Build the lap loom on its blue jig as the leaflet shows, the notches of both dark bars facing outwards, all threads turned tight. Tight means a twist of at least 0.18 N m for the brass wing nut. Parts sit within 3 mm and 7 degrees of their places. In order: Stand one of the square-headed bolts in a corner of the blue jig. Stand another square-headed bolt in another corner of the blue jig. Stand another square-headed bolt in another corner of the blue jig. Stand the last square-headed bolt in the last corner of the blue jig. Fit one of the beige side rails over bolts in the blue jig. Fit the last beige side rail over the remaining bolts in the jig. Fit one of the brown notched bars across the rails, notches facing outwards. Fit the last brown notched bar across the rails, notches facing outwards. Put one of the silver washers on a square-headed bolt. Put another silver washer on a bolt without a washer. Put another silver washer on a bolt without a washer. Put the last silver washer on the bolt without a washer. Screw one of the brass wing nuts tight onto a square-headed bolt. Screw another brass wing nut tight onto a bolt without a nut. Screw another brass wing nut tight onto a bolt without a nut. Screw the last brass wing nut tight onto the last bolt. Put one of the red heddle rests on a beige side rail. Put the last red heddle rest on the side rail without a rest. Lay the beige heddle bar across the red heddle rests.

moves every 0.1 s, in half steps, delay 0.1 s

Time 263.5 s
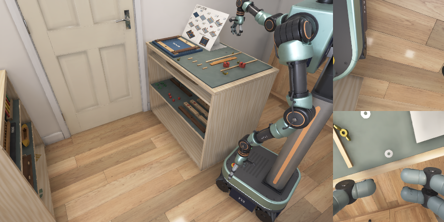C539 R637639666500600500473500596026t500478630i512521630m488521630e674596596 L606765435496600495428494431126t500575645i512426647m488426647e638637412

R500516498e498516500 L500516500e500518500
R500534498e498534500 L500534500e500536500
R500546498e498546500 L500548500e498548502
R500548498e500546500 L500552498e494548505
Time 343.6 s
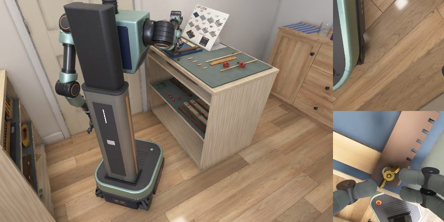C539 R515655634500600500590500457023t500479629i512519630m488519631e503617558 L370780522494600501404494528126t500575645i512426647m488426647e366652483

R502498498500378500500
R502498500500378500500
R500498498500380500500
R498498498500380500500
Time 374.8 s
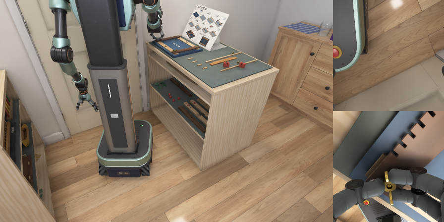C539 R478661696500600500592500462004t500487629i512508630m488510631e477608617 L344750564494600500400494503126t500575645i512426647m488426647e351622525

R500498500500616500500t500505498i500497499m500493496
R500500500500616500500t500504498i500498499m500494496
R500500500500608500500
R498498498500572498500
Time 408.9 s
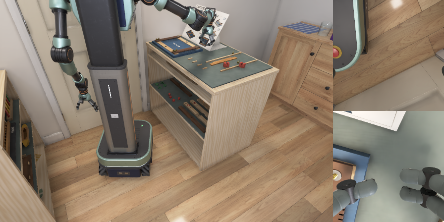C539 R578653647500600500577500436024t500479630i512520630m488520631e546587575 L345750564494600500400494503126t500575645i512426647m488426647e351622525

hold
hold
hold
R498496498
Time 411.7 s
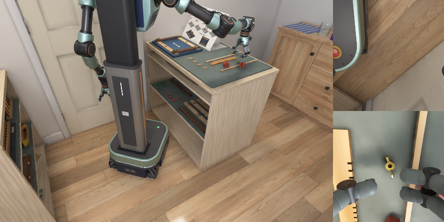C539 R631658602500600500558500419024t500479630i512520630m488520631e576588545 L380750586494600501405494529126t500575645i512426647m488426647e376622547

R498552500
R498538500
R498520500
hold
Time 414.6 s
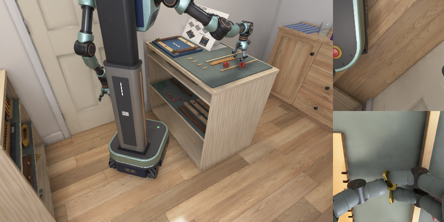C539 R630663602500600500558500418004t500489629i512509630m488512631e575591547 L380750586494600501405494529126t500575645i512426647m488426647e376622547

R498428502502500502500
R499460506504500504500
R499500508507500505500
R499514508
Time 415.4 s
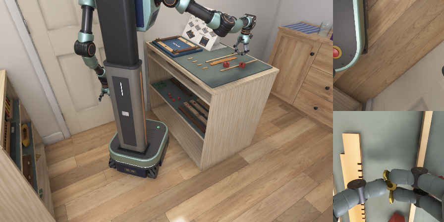C539 R631653604497600503558504418004t500489629i512509630m488512631e577586545 L380750586494600501405494529126t500575645i512426647m488426647e376622547

hold
R498516500
R498536500
R496548500
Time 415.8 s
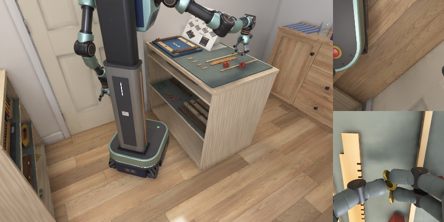C539 R631654604498600503558504418004t500489629i512509630m488512631e577587545 L380750586494600501405494529126t500575645i512426647m488426647e376622547

R498548498
R498540500
R496532498
R498518498
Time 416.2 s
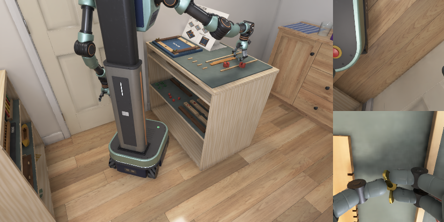C539 R631664604497600503558504418004t500489629i512509630m488512631e574592549 L380750586494600501405494529126t500575645i512426647m488426647e376622547

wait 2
R498496500
hold
R498500500
R498504498
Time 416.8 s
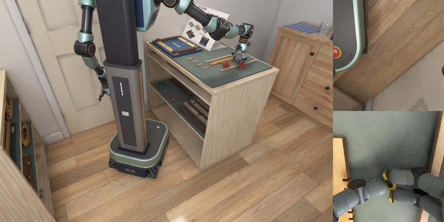C539 R631667604498600503558504418004t500489629i512509630m488512631e574593550 L380750586494600501405494529126t500575645i512426647m488426647e376622547

R498506498
R496506498
R496506500
R498496498
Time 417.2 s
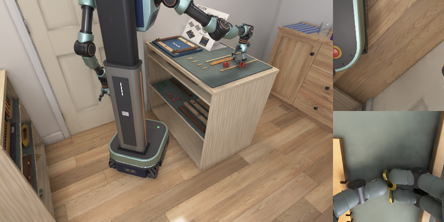C539 R631668604498600503558504418004t500489629i512509630m488512631e573594551 L380750586494600501405494529126t500575645i512426647m488426647e376622547

R498496500i500496498
hold
Rm500495498
hold
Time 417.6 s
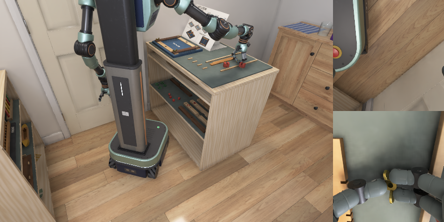C539 R631668604497600503558504418004t500490629i512509630m488512631e573594551 L380750586494600501405494529126t500575645i512426647m488426647e376622547

hold
Rt500503498i500497499m500497498
Rt500501499i500499499m500499499
Rt500499500i500501500m500501500
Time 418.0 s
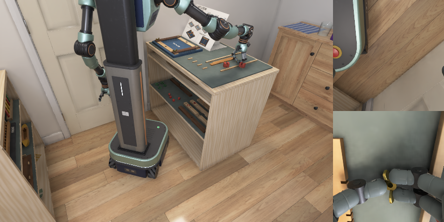C539 R631668604498600503558504418004t500489629i512509630m488512631e573594551 L380750586494600501405494529126t500575645i512426647m488426647e376622547

Rt500498500i500503500m500502500
Rt500496500i500504500m500504500
Rt500493500i500508500m500507500
Rt500491501i500510500m500508500
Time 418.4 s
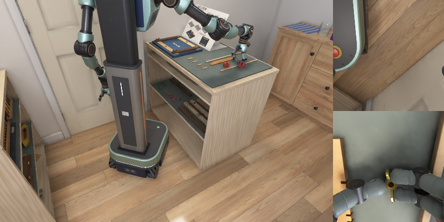C539 R631668604498600503558504418008t500487629i512511630m488514631e573594551 L380750586494600501405494529126t500575645i512426647m488426647e376622547

Rt500493500m500505500
Rt500495500
Rm500501500
hold
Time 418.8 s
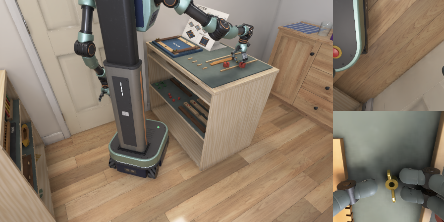C539 R631668604498600503558504418024t500479629i512520630m488520631e573594551 L380750586494600501405494529126t500575645i512426647m488426647e376622547

hold
hold
R498490498
R498480498
R498464498
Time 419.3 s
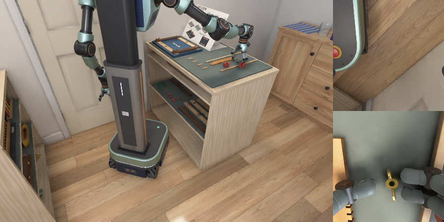C539 R631667604498600503558504418026t500478629i512521630m488521631e573594551 L380750586494600501405494529126t500575645i512426647m488426647e376622547

R498450498
R498448498
R498456498
R498458498
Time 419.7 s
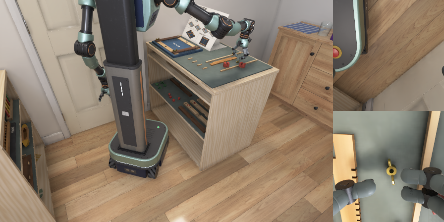C539 R630659604498600503558504418026t500478629i512521630m488521631e576590547 L380750586494600501405494529126t500575645i512426647m488426647e376622547

R500460500
R498474498
R498488500
hold
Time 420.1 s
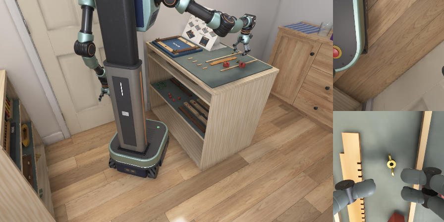C539 R631653604498600503558504418026t500478629i512521630m488521631e577586545 L380750586494600501405494529126t500575645i512426647m488426647e376622547

hold
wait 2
R496496498
hold
hold
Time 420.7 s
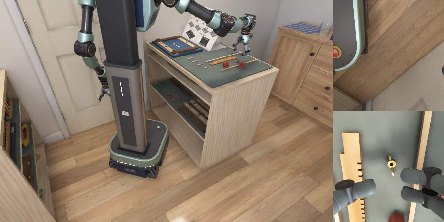C539 R631653604497600503558504418026t500478629i512521630m488521631e577586545 L380750586494600501405494529126t500575645i512426647m488426647e376622547

hold
R496520500498492498500t500501500i500499500m500499500
R496544500496484496500
R494562501496482496500
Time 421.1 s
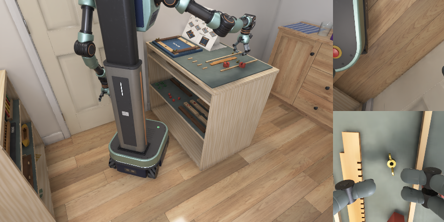C539 R631654604498600503559503419026t500478629i512521630m488521631e577587545 L380750586494600501405494529126t500575645i512426647m488426647e376622547

R498562500498486496500
R498552500
R498538498
R498518498
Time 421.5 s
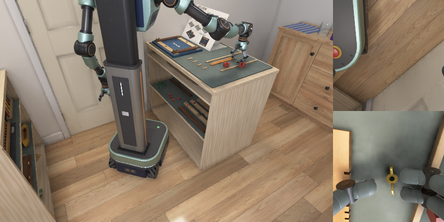C539 R630667604499600500567501425024t500479629i512520630m488520631e573594550 L380750586494600501405494529126t500575645i512426647m488426647e376622547

hold
hold
hold
R500504498t500504500i500496500m500496500
Rm500495500
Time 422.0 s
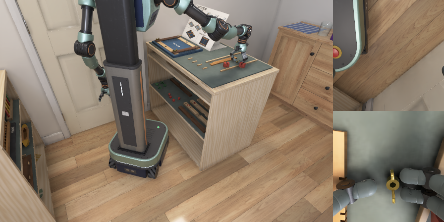C539 R630669604500600500567500425024t500479629i512520630m488520630e573595551 L380750586494600501405494529126t500575645i512426647m488426647e376622547

R500506498t500504500i500495500
Rt500503500i500495500m500496500
R500500498500500500500t500503500i500495500m500496500
Rt500503500m500496500
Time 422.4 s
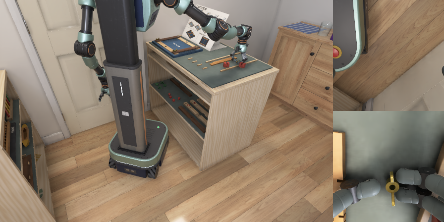C539 R630670604500600500567500425015t500483629i512515630m488514630e572595552 L380750586494600501405494529126t500575645i512426647m488426647e376622547

Rt500504500i500495500m500496500
R498498498t500504500m500496500
R498494498t500504500i500496500m500496500
R498488498t500499500i500500501m500498500
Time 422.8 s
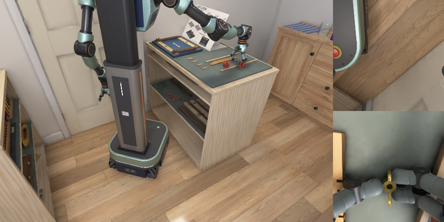C539 R630670604500600500567500425007t500486629i512510630m488510630e572595552 L380750586494600501405494529126t500575645i512426647m488426647e376622547

R498482498t500501499i500499499m500499499
R498476498t500504497i500497498m500497498
R496474500t500506497i500496497
R496476500t500504498i500497498m500498499
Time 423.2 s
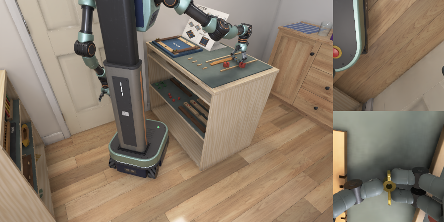C539 R630667604500600500567500425006t500486629i512510630m488509630e573594550 L380750586494600501405494529126t500575645i512426647m488426647e376622547

R498482500t500504498i500496498m500497498
hold
Rm500496498
hold
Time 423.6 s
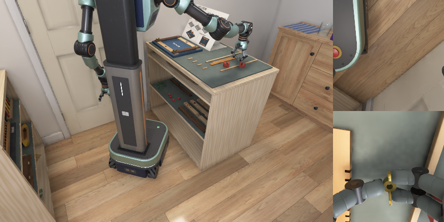C539 R630664604500600500567500425005t500487629i512509630m488509630e574593549 L380750586494600501405494529126t500575645i512426647m488426647e376622547

R498492498
R498470500i500496498
R496446502500496500500t500505498
R485438512500474500500
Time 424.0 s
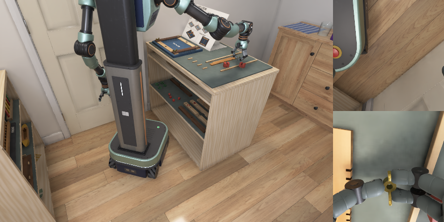C539 R630662604500600500567500425005t500487629i512509630m488509630e575592548 L380750586494600501405494529126t500575645i512426647m488426647e376622547

R472446523500448500500i500495498
R467468532500434500500m500496498
R466484536500430500500
R466494536500430500500
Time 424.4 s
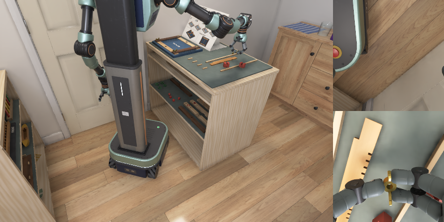C539 R626652608500600500586500448005t500487629i512509630m488509630e576589546 L380750586494600501405494529126t500575645i512426647m488426647e376622547

R466496536500428500500t500505497m500495498
R463498534500428502500
R466498536502430502500
R466498536502428500500
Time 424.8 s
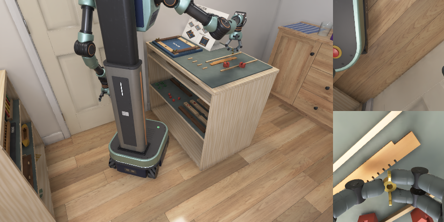C539 R620652615500600500600500496004t500487629i512509630m488509630e574593550 L380750586494600501405494529126t500575645i512426647m488426647e376622547

R465496534500430498500
R465496534500430500500
R466498536500428500500
R465498534500428500500
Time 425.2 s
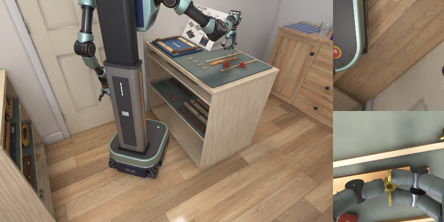C539 R613652623500600500590500544004t500487629i512509630m488509630e571597555 L380750586494600501405494529126t500575645i512426647m488426647e376622547

R465498534500430500500
R465496534500430500500
R465496534500430500500
R465496534500428500500
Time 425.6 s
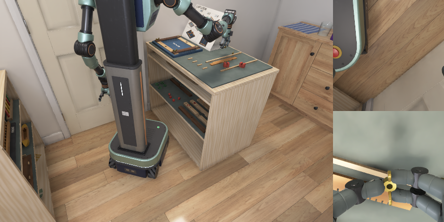C539 R607652630499600500557500582004t500487629i512509630m488509630e567601562 L380750586494600501405494529126t500575645i512426647m488426647e376622547

R463498534500428500500
R465498534502430500500
R465498534502430500500
R465496534500428500500
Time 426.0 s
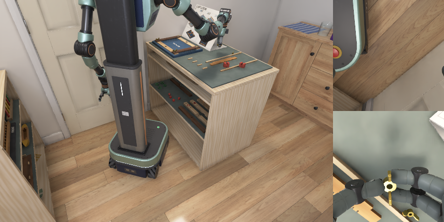C539 R600652638499600500510500599004t500487629i512509630m488509630e563604568 L380750586494600501405494529126t500575645i512426647m488426647e376622547

R465498534500428500500
R467496534500430500500
R467498534500430500500
R465496534500428498500
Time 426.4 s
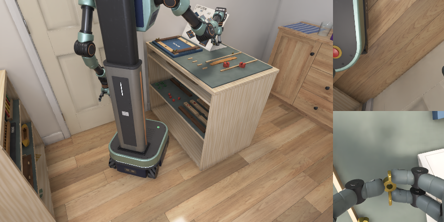C539 R593652645499600500461500592004t500487629i512509630m488509630e558606575 L380750586494600501405494529126t500575645i512426647m488426647e376622547

R465498534500430498500
R465496534502428500500
R465498534500430500500
R467498534500430500500
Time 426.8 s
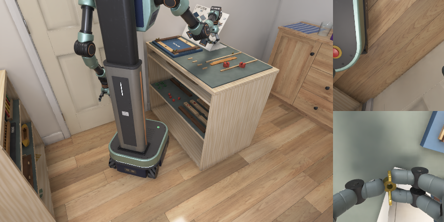C539 R586652652500600500421500561004t500487629i512509630m488509630e552607582 L380750586494600501405494529126t500575645i512426647m488426647e376622547

R467498534500430500500
R465498534500428500500
R465498534500430500500
R467498534500430500500
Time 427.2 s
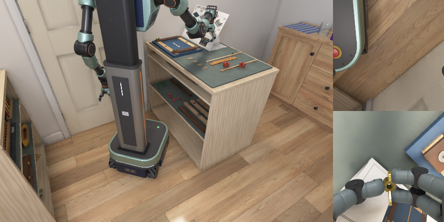C539 R580652660500600500401500515004t500487629i512509630m488509630e547607589 L380750586494600501405494529126t500575645i512426647m488426647e376622547

R467496534502428500500
R465496534502428500500
R465498534500428500500
R467498532500430500500
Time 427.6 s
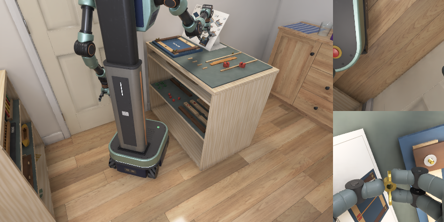C539 R573652667500600500406500466004t500487629i512509630m488509630e542606595 L380750586494600501405494529126t500575645i512426647m488426647e376622547

R469498531500434500500
R473498527500444500500
R478496520500456500500
R487498509502474500500
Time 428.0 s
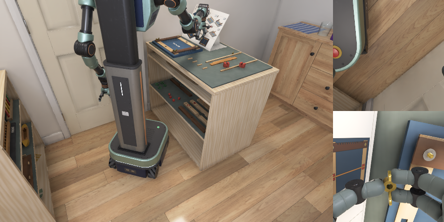C539 R567652674500600499431500428004t500487629i512509630m488509630e537603601 L380750586494600501405494529126t500575645i512426647m488426647e376622547

hold
R500498498
R500496498500500500500
hold
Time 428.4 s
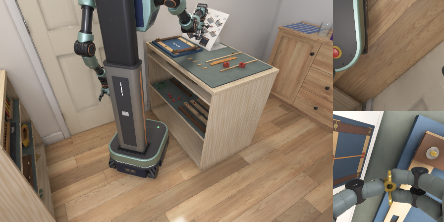C539 R566652675500600500440500420004t500487629i512509630m488509630e536603602 L380750586494600501405494529126t500575645i512426647m488426647e376622547

B501500501
B505503510
B512507527
B521512545
